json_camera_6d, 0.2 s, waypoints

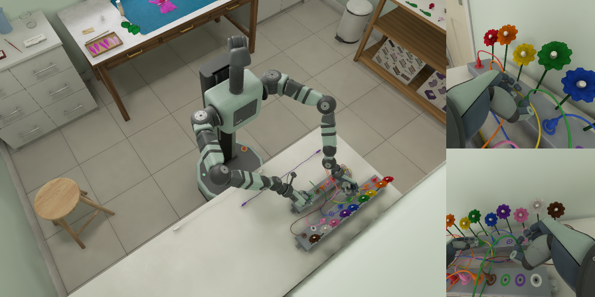R 424 237 1508, 83 -1 55, 31 83 -46, 0, tips 15 30 90, 16 44 92, 6 37 55, -8 36 49. L 644 242 1579, 5 100 -1, -99 5 -9, 12, tips 15 -22 90, 15 -57 91, 5 -36 61, -9 -34 54. Base. Camera 1570, -3 -50 -86
{"right": {"position": [0.424, 0.237, 1.508], "rotation": [0.455, -0.559, -0.693, 0.312, 0.829, -0.464], "gripper": 0.000, "thumb": [0.015, 0.030, 0.090], "index": [0.016, 0.044, 0.092], "middle": [0.006, 0.037, 0.055], "ring": [-0.008, 0.036, 0.049]}, "left": {"position": [0.644, 0.242, 1.579], "rotation": [0.093, -0.017, -0.995, -0.994, 0.051, -0.094], "gripper": 0.012, "thumb": [0.015, -0.022, 0.090], "index": [0.015, -0.057, 0.091], "middle": [0.005, -0.036, 0.061], "ring": [-0.009, -0.034, 0.054]}, "base": [0.000, 0.000, 0.000]}

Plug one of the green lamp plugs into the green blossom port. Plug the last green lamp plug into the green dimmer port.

{"right": {"position": [0.451, 0.207, 1.505], "rotation": [0.468, -0.483, -0.740, 0.169, 0.871, -0.462], "gripper": 0.001, "thumb": [0.015, 0.033, 0.089], "index": [0.017, 0.040, 0.090], "middle": [0.006, 0.037, 0.055], "ring": [-0.008, 0.036, 0.049]}, "left": {"position": [0.640, 0.209, 1.567], "rotation": [0.093, -0.017, -0.996, -0.994, 0.052, -0.094], "gripper": 0.014, "thumb": [0.015, -0.022, 0.091], "index": [0.014, -0.060, 0.092], "middle": [0.005, -0.036, 0.063], "ring": [-0.009, -0.034, 0.055]}, "base": [0.000, 0.000, 0.000]}
